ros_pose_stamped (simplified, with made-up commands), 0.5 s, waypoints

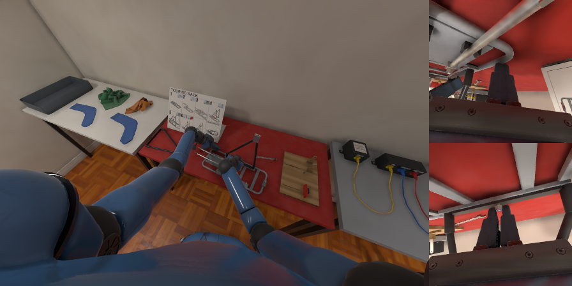R 595 -67 36, 64 -37 -67, 50 87 0, 9. L 669 89 28, 13 -69 -71, 98 18 1, 0. Base. Camera 102 12 805, 61 10 -78, 17 -99 0
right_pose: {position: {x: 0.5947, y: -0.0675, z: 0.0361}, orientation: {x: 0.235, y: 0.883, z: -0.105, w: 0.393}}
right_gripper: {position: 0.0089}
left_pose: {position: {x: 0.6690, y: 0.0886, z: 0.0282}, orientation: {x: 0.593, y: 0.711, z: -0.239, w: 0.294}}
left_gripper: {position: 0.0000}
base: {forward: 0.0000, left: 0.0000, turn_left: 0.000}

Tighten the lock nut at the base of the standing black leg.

right_pose: {position: {x: 0.5951, y: -0.0670, z: 0.0358}, orientation: {x: 0.339, y: 0.849, z: -0.149, w: 0.377}}
right_gripper: {position: 0.0000}
left_pose: {position: {x: 0.6683, y: 0.0889, z: 0.0220}, orientation: {x: 0.593, y: 0.713, z: -0.238, w: 0.290}}
left_gripper: {position: 0.0002}
base: {forward: -0.0001, left: 0.0001, turn_left: 0.000}
